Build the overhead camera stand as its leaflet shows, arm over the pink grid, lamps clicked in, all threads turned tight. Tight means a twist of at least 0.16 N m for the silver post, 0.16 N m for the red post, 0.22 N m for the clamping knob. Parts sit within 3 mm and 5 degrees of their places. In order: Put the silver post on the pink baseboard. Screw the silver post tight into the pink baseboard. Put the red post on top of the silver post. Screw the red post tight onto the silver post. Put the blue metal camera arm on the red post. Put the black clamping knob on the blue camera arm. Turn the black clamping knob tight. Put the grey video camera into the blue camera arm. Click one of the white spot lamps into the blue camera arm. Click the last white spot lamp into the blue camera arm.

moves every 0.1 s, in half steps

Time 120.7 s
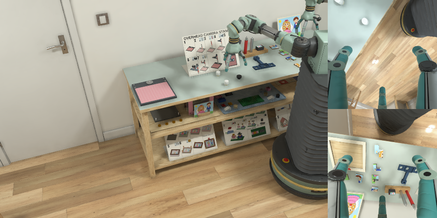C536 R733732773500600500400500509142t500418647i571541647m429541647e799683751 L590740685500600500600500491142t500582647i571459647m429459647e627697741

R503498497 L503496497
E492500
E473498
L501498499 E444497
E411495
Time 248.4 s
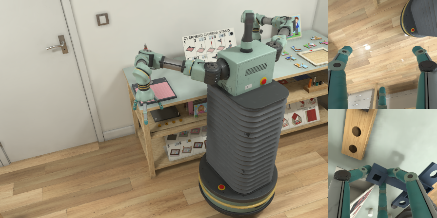C536 R651773803499600501525501403033t500464646i516510646m484510646e690706743 L460740571500600500588500547142t500582647i571459647m429459647e460697638

R397398459498496498500
R397400459
R397402459
R399402459498498500500
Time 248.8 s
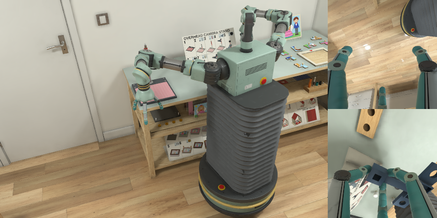C536 R631756796500600501526501404033t500464646i516510646m484510646e683696746 L460740571500600500588500547142t500582647i571459647m429459647e460697638

R399400459
R397400459498496500500
R397400459
R399402459
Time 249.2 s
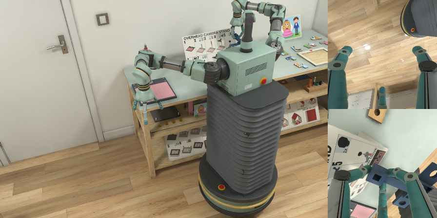C536 R612738789500600500528500404033t500464646i516510646m484510646e672686748 L460740571500600500588500547142t500582647i571459647m429459647e460697638

R399402461498498500500
R399402459
R399400459498496500500
R401402459
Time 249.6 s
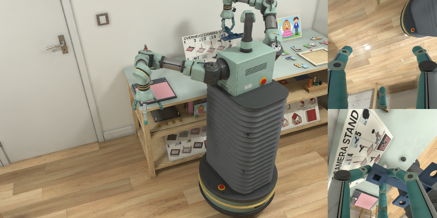C536 R593720782500600500530500405033t500464646i516510646m484510646e656675747 L460740571500600500588500547142t500582647i571459647m429459647e460697638

R403404460
R409410464498498500500
R428426470
R449446477
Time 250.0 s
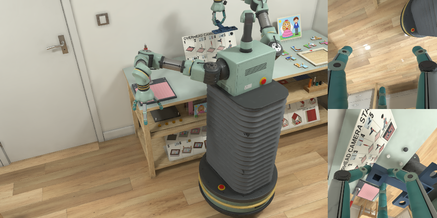C536 R577706776500600500531500405033t500464646i516510646m484510646e638665743 L460741571500600500588500547142t500582647i571459647m429459647e460697638

R477470488
R493486495
hold
hold
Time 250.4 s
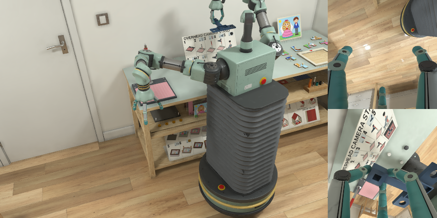C536 R575703775500600500531500405033t500464646i516510646m484510646e634663741 L460740571500600500588500547142t500582647i571459647m429459647e460697638

hold
Ri473485481m529483479
hold
R504498498
R506500499
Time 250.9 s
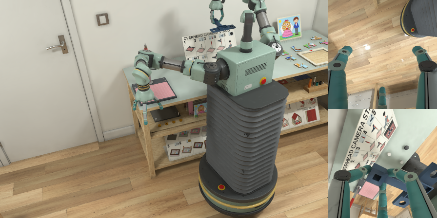C536 R574703775500600500531500405033t500464646i516510646m484511646e634663741 L460740571500600500588500547142t500582647i571459647m429459647e460697638

hold
hold
hold
hold
B501503500
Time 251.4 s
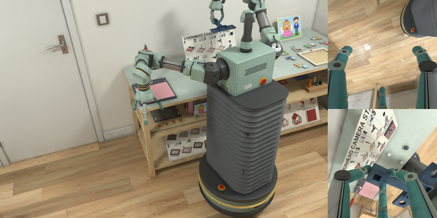C536 R575704775500600500531500405033t500464646i516510646m484511646e634663741 L460740571500600500588500547142t500582647i571459647m429459647e460697638

B502509500
B503517499
B504524499
B505531500
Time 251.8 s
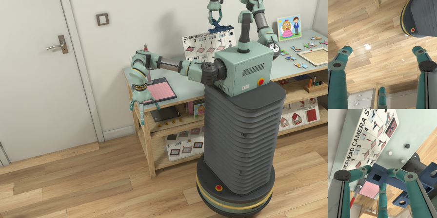C536 R570704774500600500531500405033t500464646i516510646m484511646e628663739 L454740570500600500589500546142t500582647i571459647m429459647e454697636

B507538500
B508545499
B509550499
B510554499
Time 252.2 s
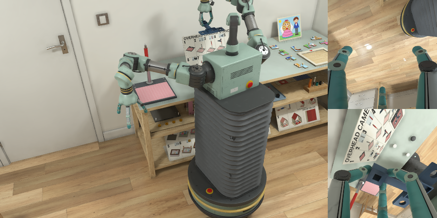C536 R552704768500600500531500405033t500464646i516510646m484511646e611663734 L437740564500600500589500546142t500582647i571459647m429459647e437697631

R502496496 B511559499
B511563499
B511565500
B512567500
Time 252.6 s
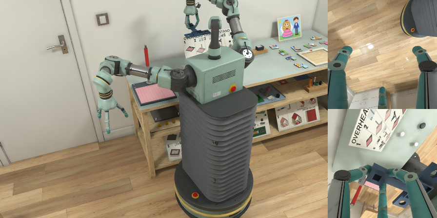C536 R527704761500600500530500405033t500464646i516510646m484511646e586663726 L411740556500600500589500546142t500582647i571459647m429459647e412697623

B513569499
B513569499
B512569499
B512568499
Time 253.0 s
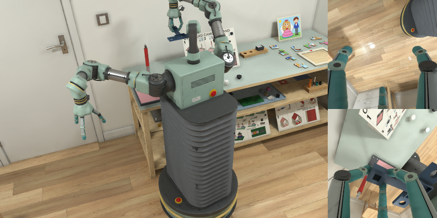C536 R499704752500600500530500405033t500464646i516510646m484511646e559663717 L383741548500600500589500546142t500582647i571459647m429459647e384697615

B512565499
B511562499
B511559499
B510555499
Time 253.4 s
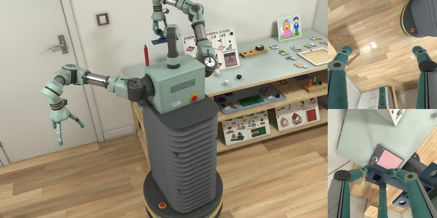C536 R475704744500600500530500405033t500464646i516510646m484511646e534663709 L357740540500600500589500546142t500582647i571459647m429459647e359697608

B509549500
B508544500
B507538499
B505531499
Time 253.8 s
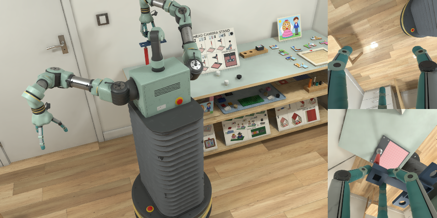C536 R456704738500600500530500404033t500464646i516510646m484511646e516663704 L339741535500600500589500546142t500582647i571459647m429459647e340697602

B504524500
B503517500
B502510500
hold
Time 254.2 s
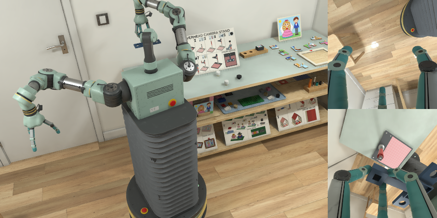C536 R449704736500600500530500404033t500464646i516510646m484511646e508663701 L331741533500600500589500545142t500582647i571459647m429459647e333697600

hold
hold
hold
Ri473485482
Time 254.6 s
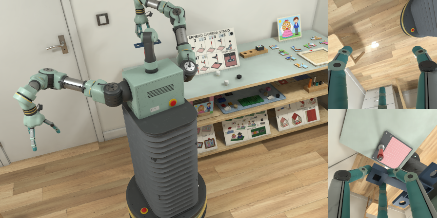C536 R449704736500600500530500404033t500464646i516510646m484511646e508663701 L332740533500600500589500545142t500582647i571459647m429459647e333697600

hold
hold
hold
hold
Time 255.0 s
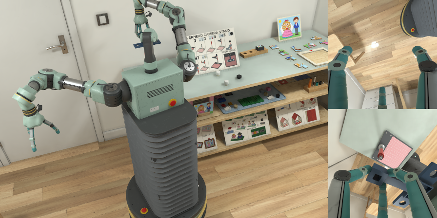C536 R449704736500600500530500404033t500464646i516510646m484511646e508663701 L331740533500600500589500545142t500582647i571459647m429459647e333697600

hold
hold
R513516504498500498500
R523538509496500499500
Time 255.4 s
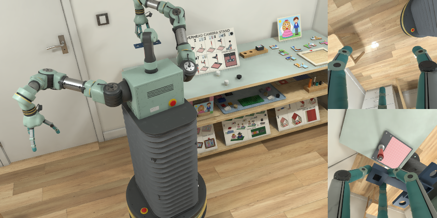C536 R450705737501600499530499404033t500464646i516510646m484511646e508664701 L331741533500600500589500545142t500582647i571459647m429459647e333697600

R526556511494500497500
R517556506
R508536501496500499500
R504514498
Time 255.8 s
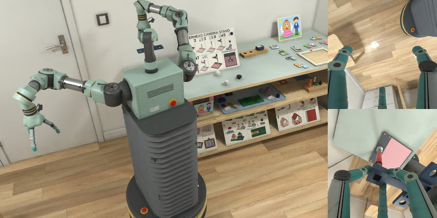C536 R452715738502600497530497405033t500464646i516510646m484511646e512669705 L331740533500600500589500545142t500582647i571459647m429459647e333697600

R501498496
hold
hold
hold
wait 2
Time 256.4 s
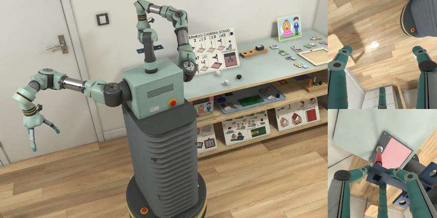C536 R452715738501600497530497405033t500464646i516510646m484511646e512669705 L331740533500600500589500545142t500582647i571459647m429459647e333697600

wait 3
R504498498
R504500498
R504502498
R504504498
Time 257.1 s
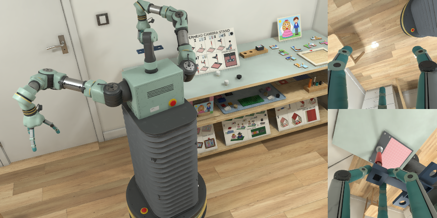C536 R452716738502600497530497405033t500464646i516510646m484511646e512670705 L331740533500600500589500545142t500582647i571459647m429459647e333697600

R504506498
R504508498
R504508498i472486482m530483479
R504508498
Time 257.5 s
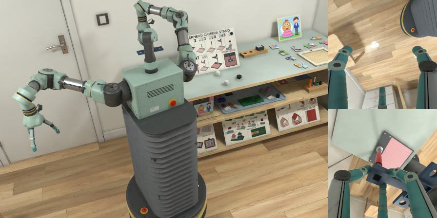C536 R452718738501600497530497405033t500464646i516511646m484511646e512671706 L331740533500600500589500545142t500582647i571459647m429459647e333697600

R504510498
R504510500
R504508500
R504506500
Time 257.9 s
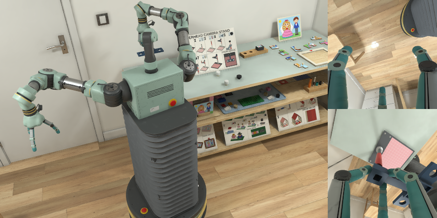C536 R452720738501600497530497405033t500465646i516511646m484512646e513672707 L331740533500600500589500545142t500582647i571459647m429459647e333697600

R504504498t500522492i472485481m530482478
R504504498
R504504498
R504506498
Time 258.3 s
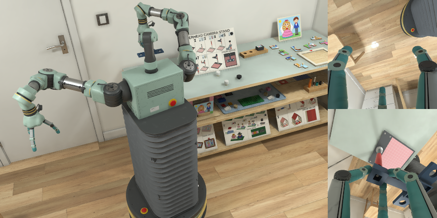C536 R452721738501600497530497405033t500465646i516511646m484512646e513673707 L331740533500600500589500545142t500582647i571459647m429459647e333697600

R504508498
R502510498
R502510498
R504510498
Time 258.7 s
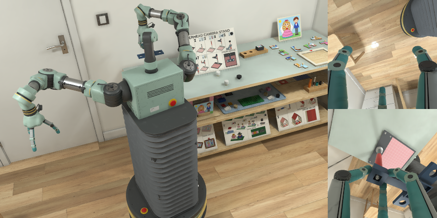C536 R452724738502600497530497405033t500465646i516511646m484512646e514675708 L331740533500600500589500545142t500582647i571459647m429459647e333697600

R504506498
R504504500
R504502500
R504502498
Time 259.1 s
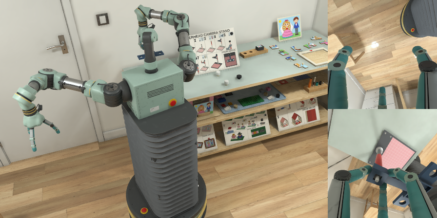C536 R452725738502600497530496405033t500465646i516511646m484512646e514676708 L331740533500600500589500545142t500582647i571459647m429459647e333697600

R504500498
R504500498
R504502500
R502504498
R504496500
hold
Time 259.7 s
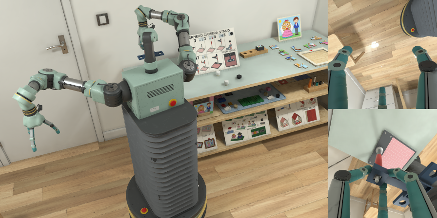C536 R452726738501600497530497405033t500465646i516511646m484512646e514676708 L331740533500600500589500545142t500582647i571459647m429459647e333697600

hold
hold
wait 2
R502498498500502500500t501519494i475487484m526485482
Rt500508498i489494495m512493494
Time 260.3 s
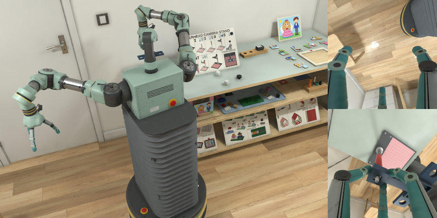C536 R452726738501600497529497404033t500465646i516511646m484512646e514676708 L331740533500600500589500545142t500582647i571459647m429459647e333697600

Rt500499500i501500500m499500500
Rt500498500i501501500m499501500
Rt500497500i502501500m498501500
Rt500497500i503502500m497502500
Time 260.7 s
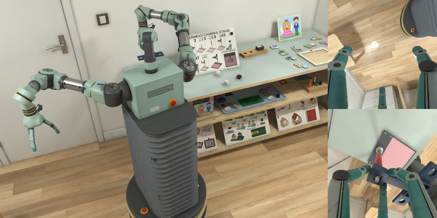C536 R452726738502600497529497404039t500462646i518513647m482513647e514676708 L331740533500600500589500545142t500582647i571459647m429459647e333697600

Rt500490501i514507500m486507500
Rt500492501i519509499m483508500
Rt500496501i514506500m487505500
Rt500503500i506502500m494502500
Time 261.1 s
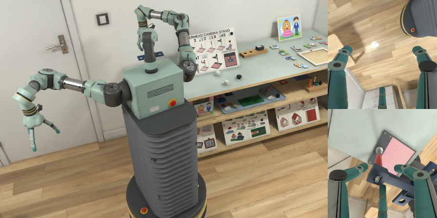C536 R452726738502600497529496404067t500454647i534520647m467520647e514676708 L331740533500600500589500545142t500582647i571459647m429459647e333697600

Rt500506500
Rt500506500
hold
hold
hold
